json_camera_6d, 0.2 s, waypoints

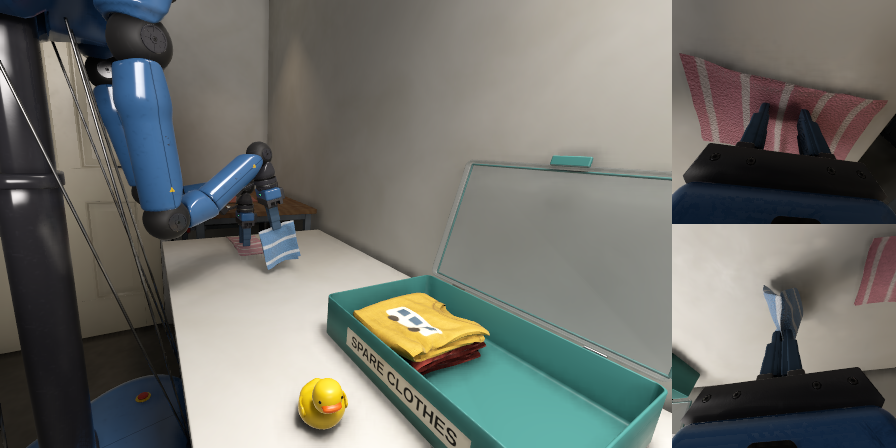R -192 4 1000, 15 93 33, -53 -21 82, 3. L -364 70 1260, -6 97 22, -52 -22 83, 40. Base. Camera 1169, 6 -97 -22
{"right": {"position": [-0.192, 0.004, 1.000], "rotation": [-0.835, 0.299, -0.463, -0.530, -0.205, 0.823], "gripper": 0.003}, "left": {"position": [-0.364, 0.070, 1.260], "rotation": [-0.853, 0.063, -0.519, -0.519, -0.222, 0.826], "gripper": 0.040}, "base": [0.000, 0.000, 0.000]}

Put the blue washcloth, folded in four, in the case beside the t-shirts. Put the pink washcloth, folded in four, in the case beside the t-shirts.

{"right": {"position": [-0.192, 0.004, 1.000], "rotation": [-0.835, 0.299, -0.463, -0.530, -0.205, 0.823], "gripper": 0.006}, "left": {"position": [-0.364, 0.071, 1.261], "rotation": [-0.853, 0.063, -0.519, -0.519, -0.222, 0.826], "gripper": 0.040}, "base": [0.000, 0.000, 0.000]}
